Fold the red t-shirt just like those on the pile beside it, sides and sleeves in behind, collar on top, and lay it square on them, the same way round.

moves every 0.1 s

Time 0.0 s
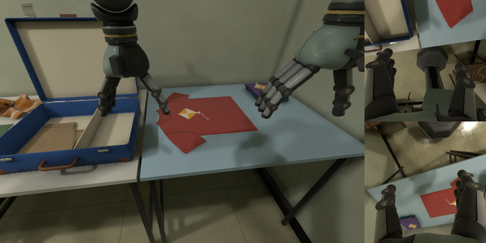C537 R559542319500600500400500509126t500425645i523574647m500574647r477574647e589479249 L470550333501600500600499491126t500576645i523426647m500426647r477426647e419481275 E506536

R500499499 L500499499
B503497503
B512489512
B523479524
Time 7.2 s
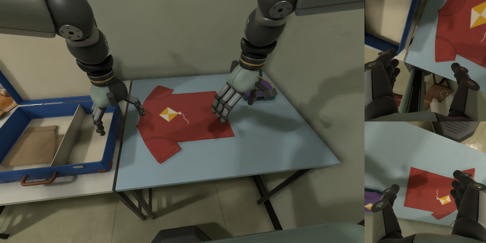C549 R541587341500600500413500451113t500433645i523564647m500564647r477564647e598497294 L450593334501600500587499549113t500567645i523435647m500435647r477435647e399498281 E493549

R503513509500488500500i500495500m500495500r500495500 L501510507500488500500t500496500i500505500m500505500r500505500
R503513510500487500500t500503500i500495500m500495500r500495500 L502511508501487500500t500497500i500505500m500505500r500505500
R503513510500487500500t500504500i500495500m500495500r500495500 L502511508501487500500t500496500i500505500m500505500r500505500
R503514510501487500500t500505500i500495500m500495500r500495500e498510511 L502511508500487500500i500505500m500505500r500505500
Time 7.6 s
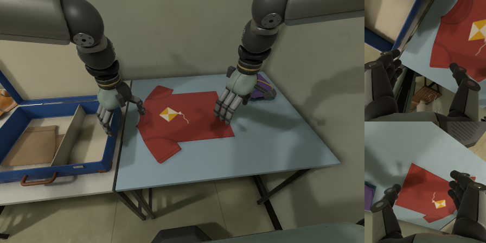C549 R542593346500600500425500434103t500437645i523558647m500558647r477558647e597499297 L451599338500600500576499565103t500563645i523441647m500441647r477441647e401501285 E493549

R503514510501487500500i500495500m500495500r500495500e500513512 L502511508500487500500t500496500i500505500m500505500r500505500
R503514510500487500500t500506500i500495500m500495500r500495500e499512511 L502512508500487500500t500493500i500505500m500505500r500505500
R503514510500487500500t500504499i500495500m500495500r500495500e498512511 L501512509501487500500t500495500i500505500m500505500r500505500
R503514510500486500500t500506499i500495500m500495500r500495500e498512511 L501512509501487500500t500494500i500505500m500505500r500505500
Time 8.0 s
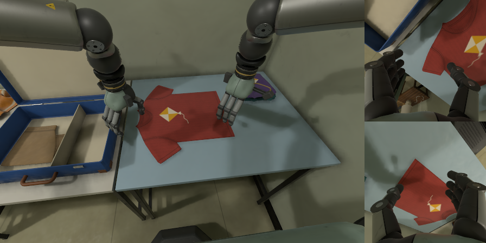C549 R544600351500600499440500420091t500443645i523553647m500553647r477553647e596504302 L452604342500600500561499579092t500557645i523447647m500447647r477447647e402505290 E493549

R503513510501487500500t500503500i500495500m500495500r500495500e498512511 L501511508500487500500i500505500m500505500r500505500
R504514510501487500500t500506500i500495500m500495500r500495500e498511510 L502511508500487500500t500494500i500505500m500505500r500505500
R504514510500487500500t500504500i500495500m500495500r500495500e497512510 L502511508500486500500t500492500i500505500m500505500r500505500
R503514510500487500500t500507500i500495500m500495500r500495500e496512510 L502511508500486500500t500491500i500505500m500505500r500505500
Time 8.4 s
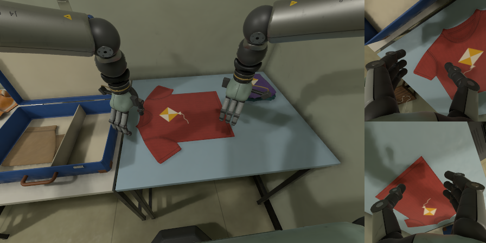C549 R545607356500600500457500410081t500448645i523547647m500547647r477547647e596509306 L452610347500600500543500590080t500551645i523453646m500453646r477453646e404510294 E493549

R503513510500487500500t500504500i500495500m500495500r500495500e497513510 L501512508501487500500t500498500i500502500m500502500r500502500
R503513510500487500500t500507500i500495500m500495500r500495500e496511509 L501511509501488500500t500491500i500507500m500507500r500507500
R503513509500488500500t500504500i500495500m500495500r500495500e496512509 L501511508500488500500t500501500i500503500m500503500r500503500
R503512509501488500500t500507500i500495500m500495500r500495500e496512509 L502510507500488500500t500498500i500505500m500505500r500505500
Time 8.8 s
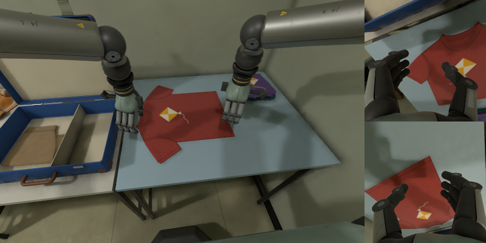C549 R547613361500600499476499403070t500454645i523541647m500541647r477541647e595514309 L453615351500600500525500597071t500546645i523458646m500458646r477458646e406514297 E493549

R503512509501488500500t500508500i500495500m500495500r500495500e497512508 L502510507500488500500t500497500i500505500m500505500r500505500
R502511509500489500500t500501500i500499500m500499500r500499500e496511508 L501509507501489500500t500493500i500505500m500505500r500505500
R502511508500489500500t500506500i500496500m500496500r500496500e496512508 L501509507501489500500t500489500i500505500m500505500r500505500
R502511508500489500500t500501500i500499500m500499500r500499500e495511508 L501509507500489500500t500496500i500505500m500505500r500505500
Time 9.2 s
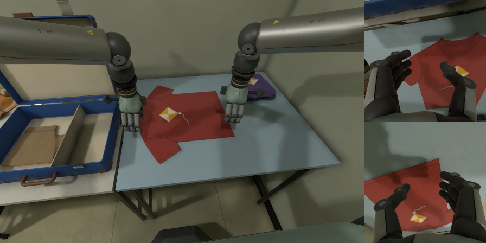C549 R548619365500600499493499400061t500459645i523538647m500538647r477538647e594519312 L454619354500600500507500600059t500540645i523463647m500463647r477463647e408518300 E493549

R502510507500490500500t500505500i500495500m500495500r500495500e496512507 L501509506500490500500t500495500i500505500m500505500r500505500
R502509507501491500500t500505500i500495500m500495500r500495500 L501508505500491500500t500495500i500505500m500505500r500505500
R502509506501491500500i500495500m500495500r500495500 L501507505500491500500i500505500m500505500r500505500
R502508506500492500500t500505500i500495500m500495500r500495500 L501506505501492500500t500495500
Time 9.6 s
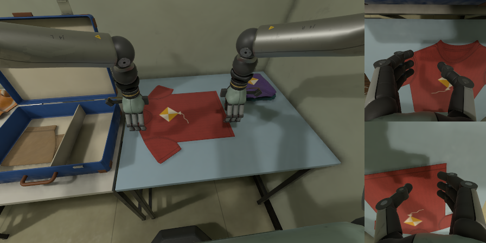C549 R549623369500600500507500400052t500463645i523533647m500533647r477533647e593522314 L454623357500600500493500600049t500535645i523468647m500468647r477468647e410522303 E493549

R502507505500493500500t500505500e496509506 L500506504501493500500t500496499
Rt500503500i500499500m500499500r500499500 L500503502500496500500t500491498i500505499m500505499r500505499
R500500500t500509498i500496499m500496499r500496499 L500500500t500499500i500501500m500501500r500501500
Rt500502500i500499500m500499500r500499500 Lt500499500
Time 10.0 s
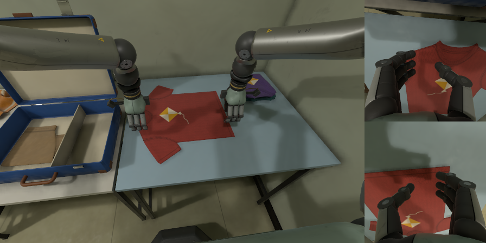C549 R549625370500600500512500401043t500469645i523529646m500530646r477530646e593525315 L455625358500600500488500599041t500530644i523472646m500472646r477472646e411524304 E493549

Rt500505499i500497500m500497500r500497500 Lt500502501
R499499499500499500500t500499500i500501500m500501500r500501500 Li500499500m500499500r500499500
Rt500499500i500501500m500501500r500501500
hold
L499498498
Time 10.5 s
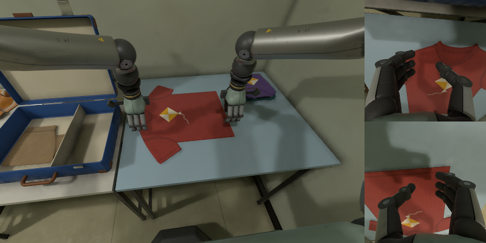C549 R549625370500600500513500401042t500469644i523530646m500530646r477530646e592525315 L455625358500600500488500599044t500532645i523470646m500470646r477470646e411524304 E493549

hold
hold
hold
R500502499 L500503500
R499506499 L500506500t500499500
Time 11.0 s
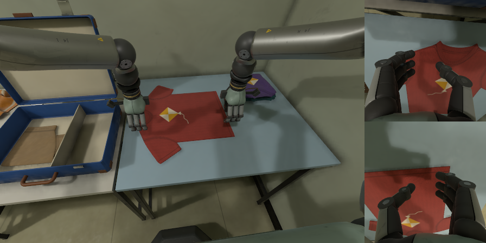C549 R549625370500600500513500401043t500469644i523530646m500530646r477530646e592525315 L455625358500600500488500599044t500532645i523470646m500470646r477470646e411524304 E493549

R499508499 L500508499
R499508499e497511505 L500509499
R499509499e499514505 L500510499
R499510499499500500500e498513505 L500510499499500500500
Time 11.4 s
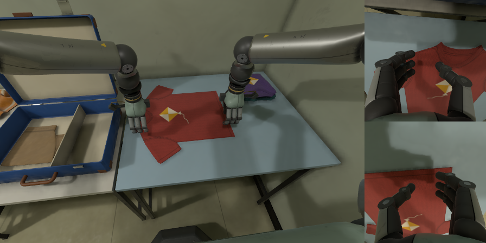C549 R549629370500600499513499401043t500469644i523530646m500530646r477530646e593529316 L455629358500600500488500599043t500531645i523470646m500470646r477470646e411527305 E493549

R499510500t500503500i500498500m500498500r500498500 L500510499i500501500m500501500r500501500
R499510499t500500501i500499500m500499500r500499500 L500511499
R499509499t500503500i500499500m500499500r500499500 L500510499
R499509499t500499500 L500509499t500499500
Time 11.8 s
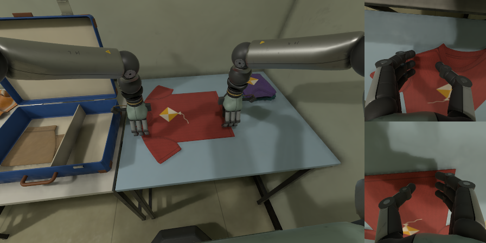C549 R548634370500600498513498401041t500470645i523529646m500529646r477529646e592532318 L455634358500600499488501599042t500531645i523471646m500471646r477471646e412530306 E493549

R500508499 L500508499
R500506499499500499500t500499500 L500507500499500499500
hold
R499500499500500500500
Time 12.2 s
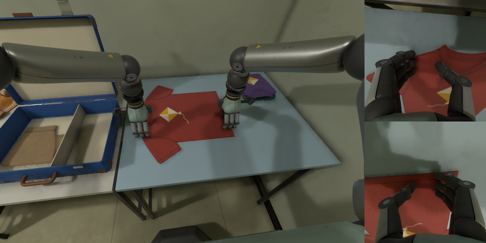C549 R548637370501600497513497401041t500470645i523529646m500529646r477529646e591534319 L455637359501600498488502599042t500531645i523471646m500471646r477471646e413532307 E493549

hold
hold
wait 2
R499499499
R499498498
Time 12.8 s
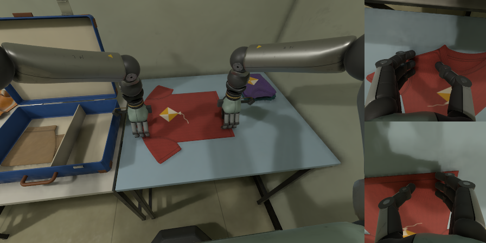C549 R548637370500600498513498401041t500470645i523529646m500529646r477529646e591534319 L455637359501600498488502599042t500531645i523471646m500471646r477471646e413532307 E493549

hold
hold
hold
R500500499 L499501499
R500501499
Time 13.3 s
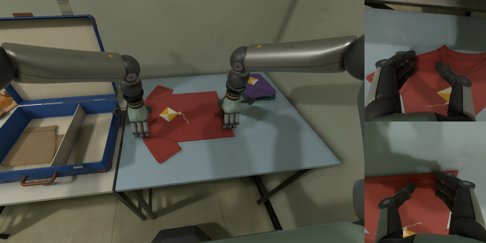C549 R548637370500600498513498401041t500470645i523529646m500529646r477529646e591534319 L455637359501600498488502599042t500531645i523471646m500471646r477471646e413532307 E493549

R499502499 L500502498
R499501499
R500500499 L500501499
hold
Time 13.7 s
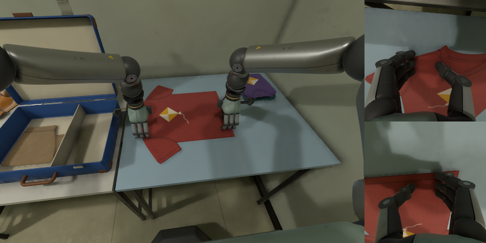C549 R548638370500600498513498401041t500470645i523529646m500529646r477529646e591534319 L455638359501600498488502599042t500531645i523471646m500471646r477471646e413533307 E493549

hold
hold
R499500499 L499500499
R499502499 L499501499
hold
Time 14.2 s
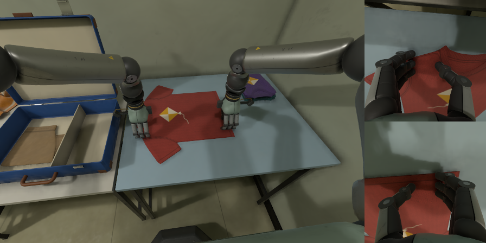C549 R548639370500600498513498401041t500470645i523529646m500529646r477529646e591535319 L455639359501600498488502599041t500530645i523471646m500471646r477471646e413533307 E493549

hold
L500501498
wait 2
R500501499
R500502499
hold
